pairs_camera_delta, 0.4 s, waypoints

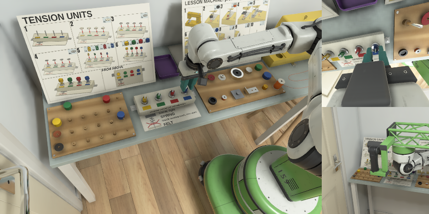R 100 -80 837, -12 54 83, 93 -23 28, 21. Base. Camera 704, 12 -54 -83

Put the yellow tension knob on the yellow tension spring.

position x=-41 y=-2 z=-32 rotation rx=+1.0 ry=-4.7 rz=-7.1 grip=+13 | base forward=+0 left=+0 turn_left=+0.0
